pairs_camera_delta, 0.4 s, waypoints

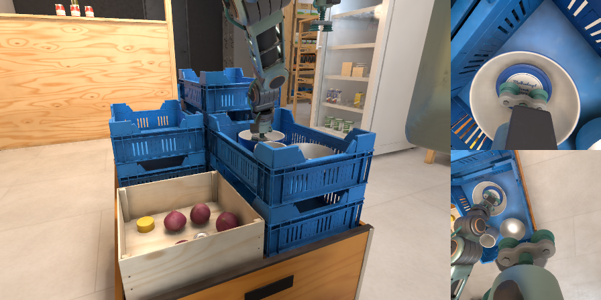R 272 -341 715, 1 94 33, 92 -14 36, 40. L 120 -23 829, 7 75 66, 81 35 -48, 40. Camera 816, -1 -94 -33

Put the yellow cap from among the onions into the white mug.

L: position x=-12 y=-45 z=-24 rotation rx=-0.1 ry=+1.2 rz=+1.0
